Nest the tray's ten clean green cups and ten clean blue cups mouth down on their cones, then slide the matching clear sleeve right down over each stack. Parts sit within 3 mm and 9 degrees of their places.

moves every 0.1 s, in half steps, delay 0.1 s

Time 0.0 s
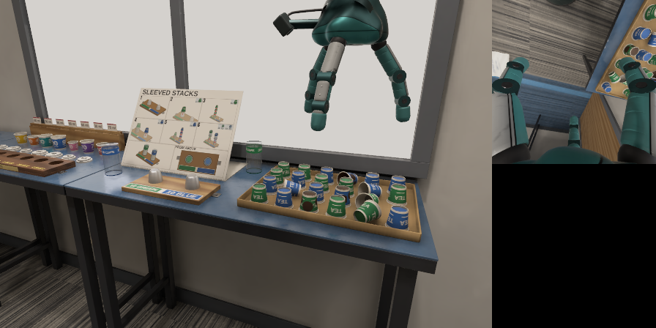C519 R535520364500600500560500580148t500416653i573542653m427542653e480454373

hold
R498508514500492500500t500506500i495497500m505497500
R498520535500478500500t500512500i490494500m510494500
R496530552500470500500t500511500i490494500m510494500
R493536560500464500500t500509500i491495500m509495500
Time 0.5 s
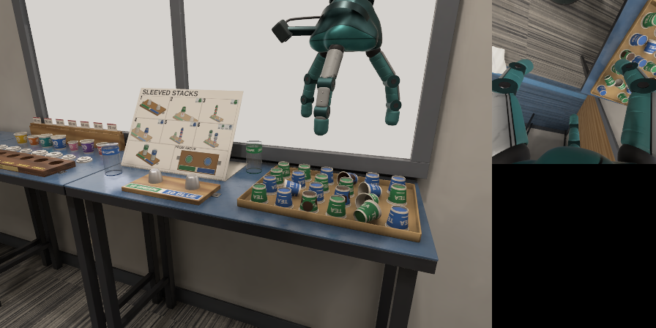C519 R535523369500600500551500586134t500425653i565538653m435538653e479457375

R489540562500462500500t500506500i491495500m509495500
R490540559500462500500t500505500i491495500m509495500
R491538557500464500500t500505500i491495500m509495500
R488538556499462498500t500507500i491495500m509495500
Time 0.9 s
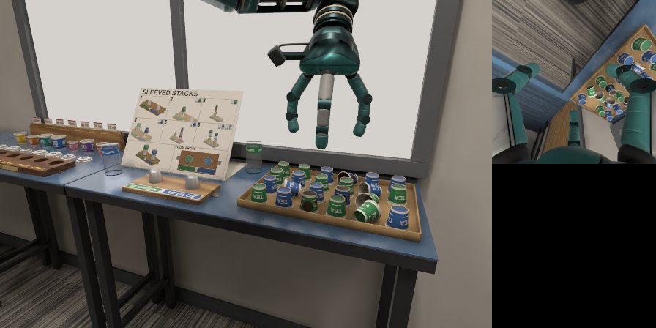C519 R533532382499600500525500597112t500433653i555532653m445532653e474467383

R487536552499462498500t500508500i491495500m509495500
R487534552502464499500t500508500i490494500m510494500
R487532549502464499500t500508500i490494500m510494500
R486532546500462500500t500508500i490494500m510494500
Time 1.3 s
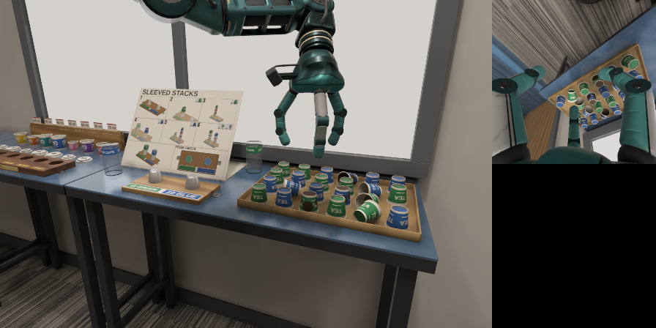C519 R530539394500600500498500600089t500442653i544525653m456525653e468475389

R486532546500462500500t500508500i490494500m510494500
R486530546500464500500t500508500i489494500m511494500
R484528542500464500500t500511500i494496500m509495500
R485528540502462499500t500512500i495497500
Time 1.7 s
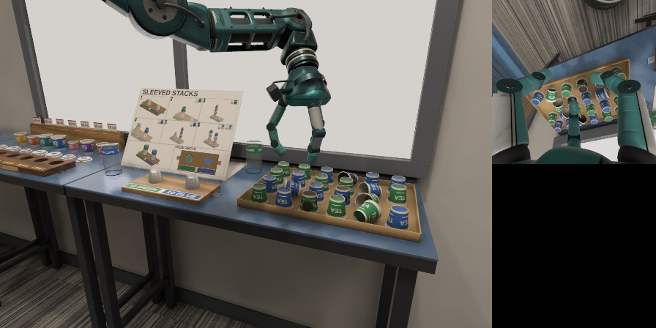C519 R527546404500600500470500595064t500452653i532518653m468518653e462481394

R485528540502462499500t500513500i496498500
R484526538500462500500t500504499i494496498m506497498
R484526538500462500500t500512496i482490493m517490493
R483526536502464499500t500502500i499499500m501499500
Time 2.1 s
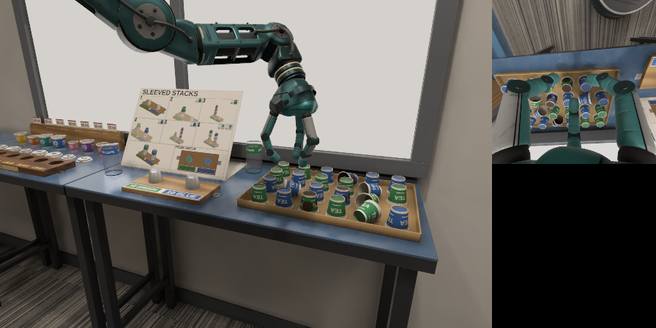C519 R523552412499600499444500583047t500464652i526515652m475515652e456487396

R483524536502464499500t500509498i493496498m507496498
R484524533500464500500t500499502i509505503m491505503
R483524532500462500500
R483524532502462499500
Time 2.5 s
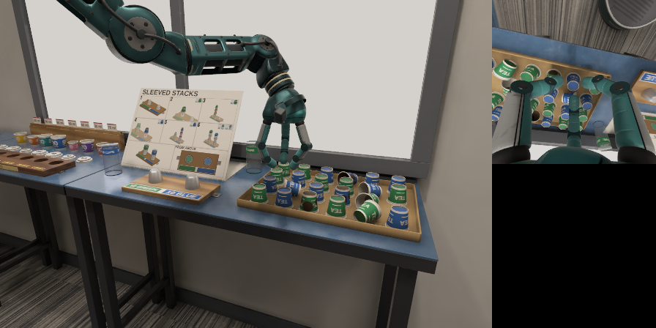C519 R520557420499600500423500564036t500471652i522513651m478512651e451492397

R483522532502462499500
R482522530500462500500
R484522529500464500500
R482524530502464499500
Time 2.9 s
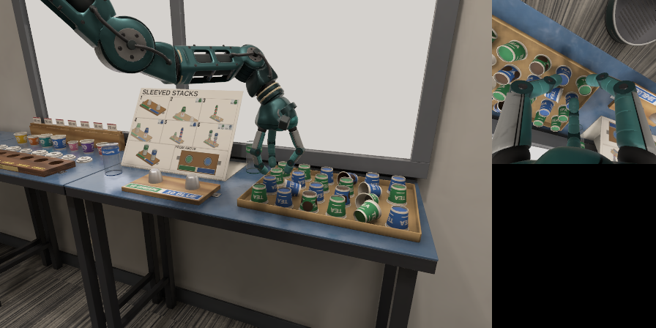C519 R516562426500600500408500539045t500469653i527515652m474515652e446496397

R482524530502462499500
R483522527500462500500
R482522525500464500500
R480524526502464499500
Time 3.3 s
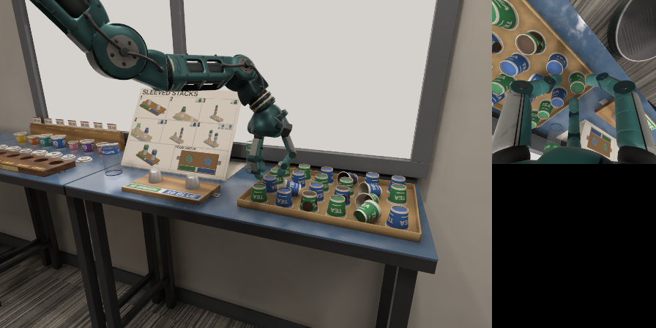C519 R512567433500600499401500512045t500469653i527516652m473515652e442498397

R482524525502464499500
R483524523500466500500
R488518515500476500500
R495508507
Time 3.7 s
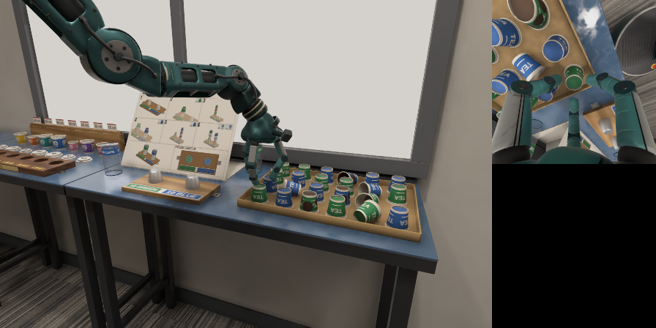C519 R508572438500600499401500486045t500469653i527516652m473515652e439500397

hold
hold
R500502500
R500516500
R498528501t500502500i498499500m501499500
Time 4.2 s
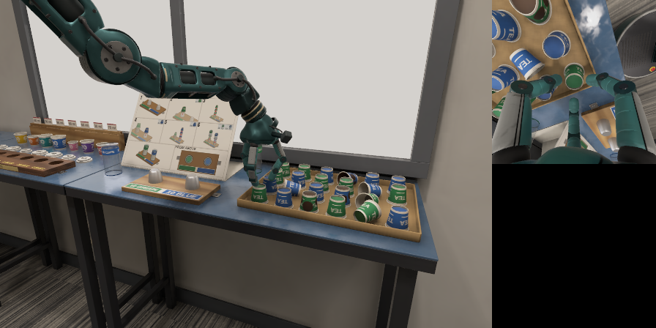C519 R508573438500600500401500484045t500469653i527516652m473515652e439501397

R498530501t500504499i496498499m504498499
R501524502t500503500i499499500m501499500
R500516500t500505500i496498500m503498500
Rm503498501
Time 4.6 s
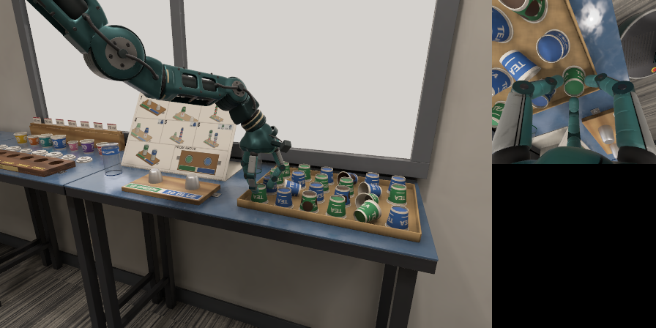C519 R508579438500600500401500484040t500472652i525514652m476514652e441499398

R500502500t500505500
R500498500t500504500i496498500m504498500
R496480502t500501499i499499499m502499499
R487460505t500504498i494497498m506496497
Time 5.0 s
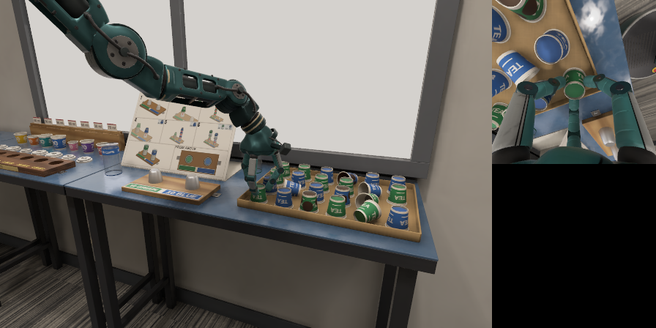C519 R508580438500600500401500485034t500476653i522513652m478513653e441499399

R461448516t500505497i493496497m507496496
R434446525t500506498m507496497
R416460533
R405478538500502500500
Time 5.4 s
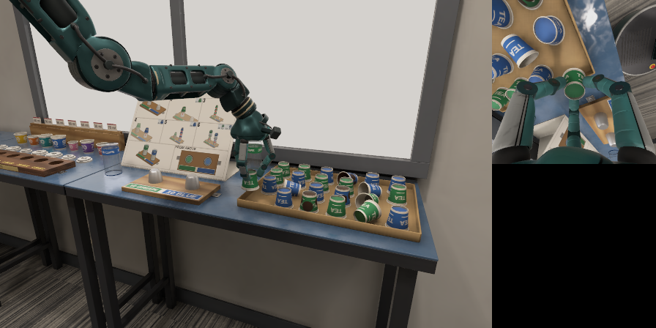C519 R500570442501600500401501484032t500477652i521512652m479512652e432504396

R402490542
R404494541
R403496539499500503500
R403496539
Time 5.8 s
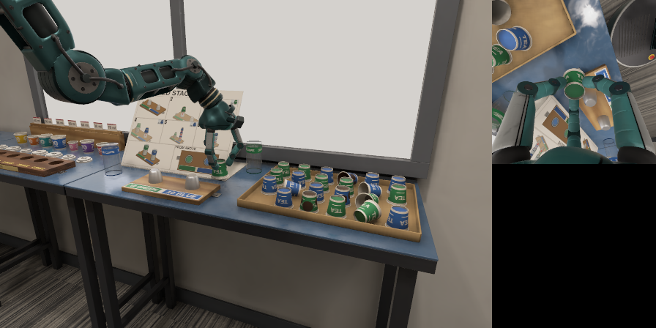C519 R479566450501600500401501485031t500477652i521512652m479512652e420509395

R404494541
R401496540
R401496540501498502500
R403496539
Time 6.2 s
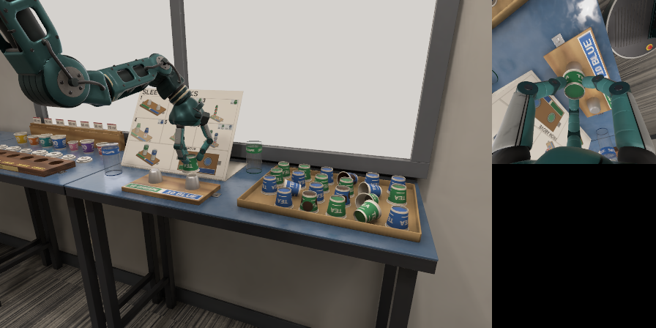C519 R458565459501600500401501485031t500477652i521512652m479512652e412511396

R406498540499498503500
R409500538
R428508531
R450514521500498500500
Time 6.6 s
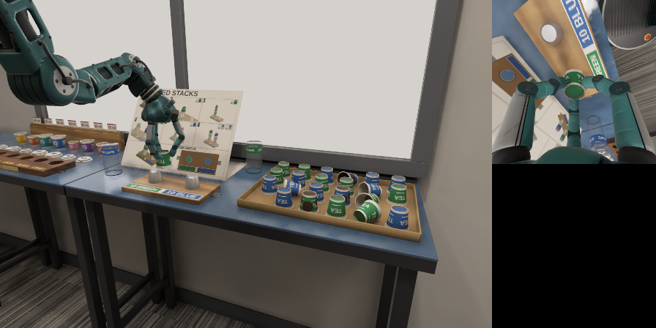C519 R437565467500600500401500484030t500477652i521512652m479512652e405510400

R473512509
R492504502501500502500
hold
hold
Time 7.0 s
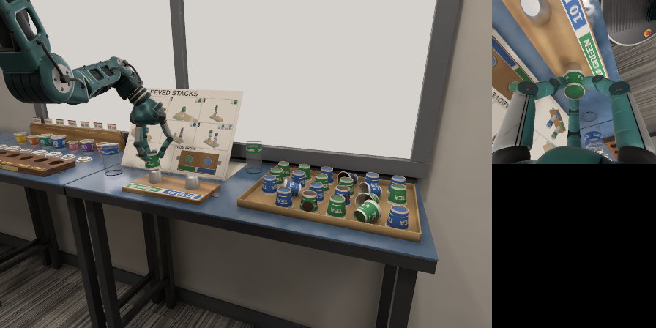C519 R430567470500600500401500483030t500477652i521512652m480512652e403510402

R503518501
R504536503
R501542502
R500538500
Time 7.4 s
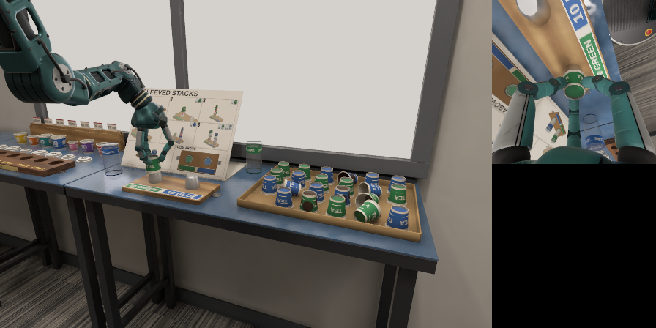C519 R431571470500600500401500483030t500477652i521512652m480512652e403510402

R500530500
R500520500t500503499i496497499m503498499
R500512500t500501500i499499500m501499500
R500506500t500499500i500500499m500500499
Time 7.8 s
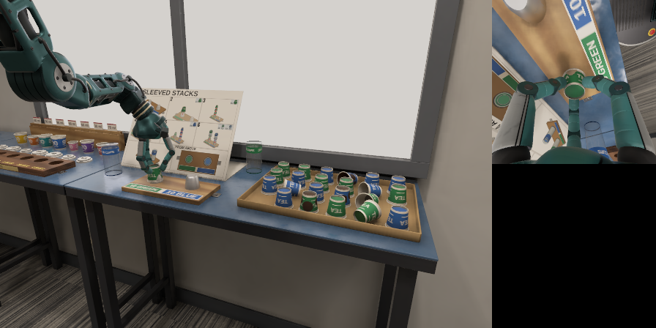C519 R431577470500600500401500483031t500477652i521512652m479512652e403509403

R500504500t500499500i501500500m499500500
Rt500498500i501501500m499501500
Rt500498500i502501500m498501500
Rt500494500i505503500m496503500
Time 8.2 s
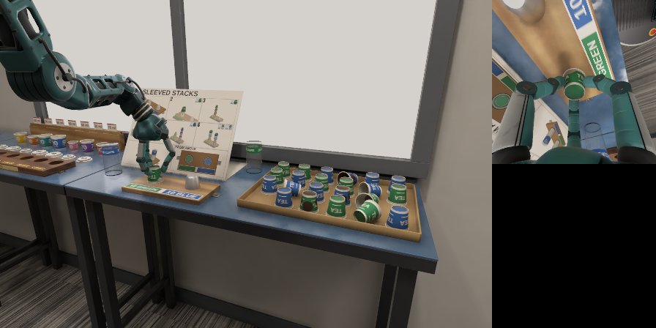C519 R431578470500600500401500483034t500475652i522513652m478513652e403509403

Ri505503500m495503500
Ri503502500m497502500
hold
R500482500t500499500
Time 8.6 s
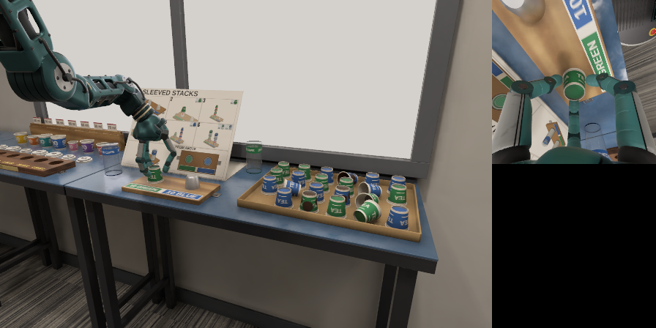C519 R431578470500600500401500483045t500470652i527516652m473515652e403509403

R500460500
R487450496500498500500
R467452493500494500500
R450454490500492500500
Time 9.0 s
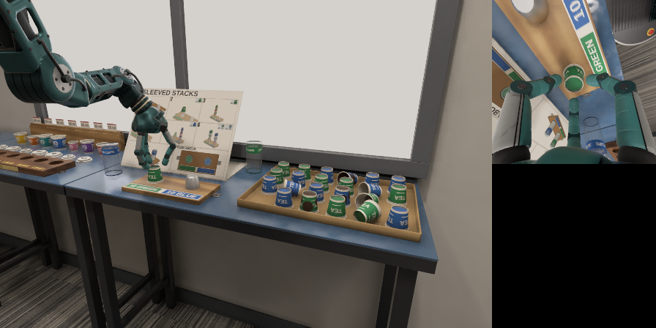C519 R430571470500600500401500483046t500469652i527516652m473515652e403510401

R440454489498492501500
R445460490498492501500i500500501
R455470492498492501500
R472484494
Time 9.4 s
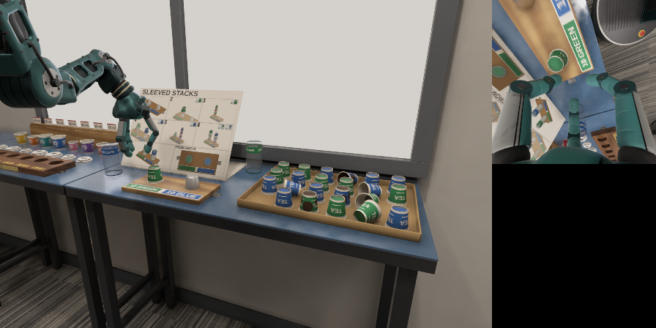C519 R418561468500600500403500477046t500469652i527516652m473515652e399511398

R490494498500498500500
hold
hold
hold
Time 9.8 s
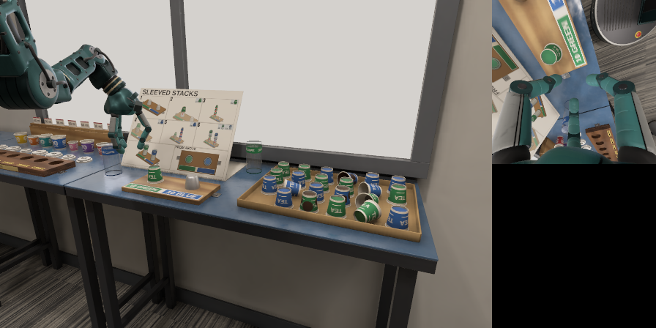C519 R415559467500600500403500475046t500469652i527516653m473515652e398512397

B500500496
B500500485
B500500471
B500500457
B500500446
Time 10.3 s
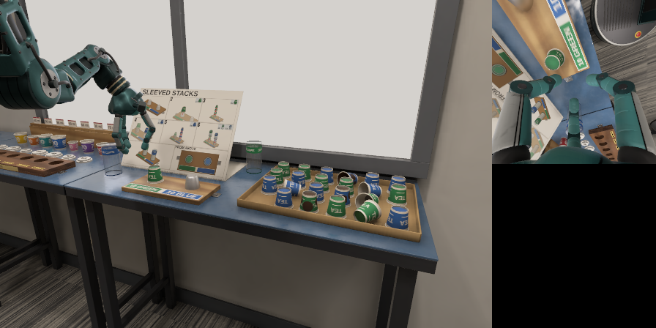C519 R419559466500600500402500479046t500469652i527516653m473515652e400512397

R502500499 B500500438
R502500499 B500500432
B500500427
B500500425
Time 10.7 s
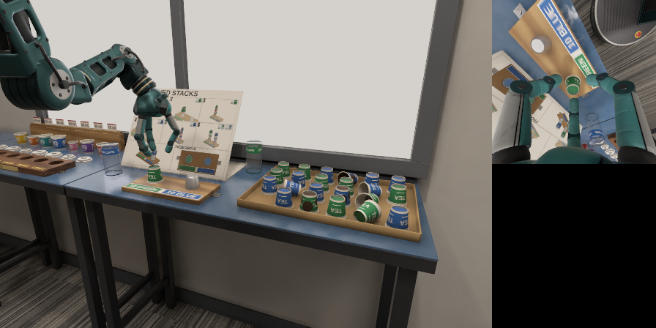C519 R440559458500600500400500497046t500469652i527516653m473515652e408512393

B500500426
B500500430
B500500436
B500500446
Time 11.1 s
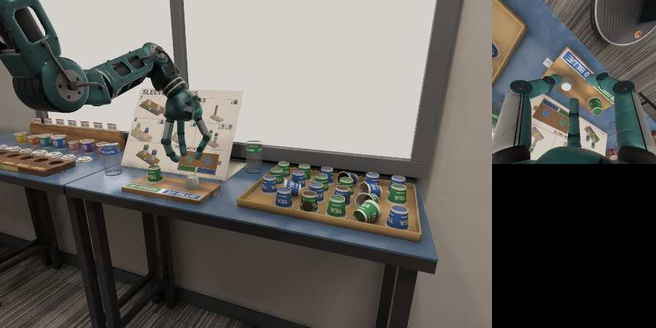C519 R462559443500600500402500519046t500469652i527516653m473515652e417512387

B500500456
B500500468
B500500481
R498500501 B502500494
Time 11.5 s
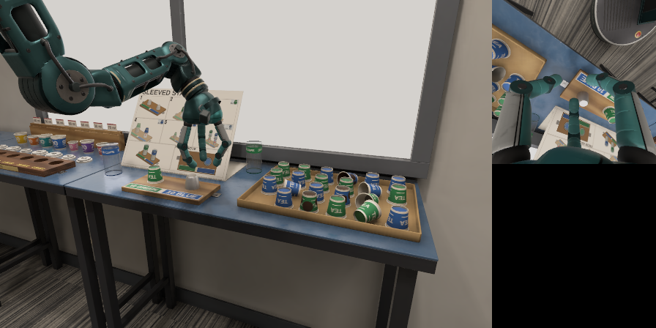C519 R474559431500600500405500532046t500469652i527516653m473515652e422512383

B508500500
R499500503 B519500502
B531500501
B541500501
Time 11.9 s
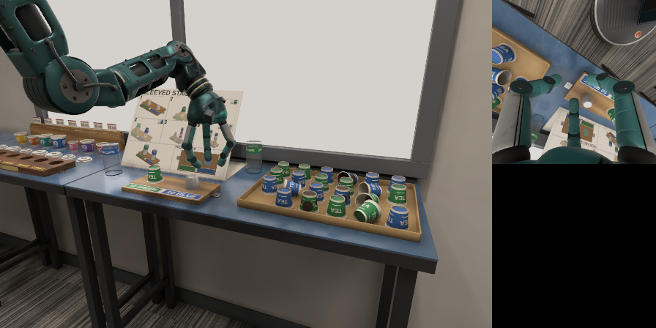C519 R478559432501600500406500533046t500469652i527516653m473515652e425512384

B550500500
B557500500
B562500500
B565500500
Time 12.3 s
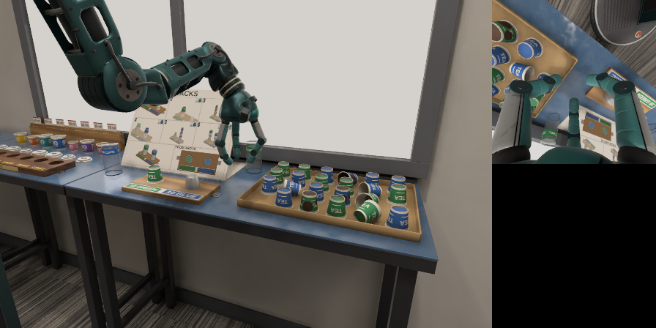C519 R498559439500600500406500533046t500469652i527516653m473515652e445512390

B567500500
B566500501
B563500501
B557500500
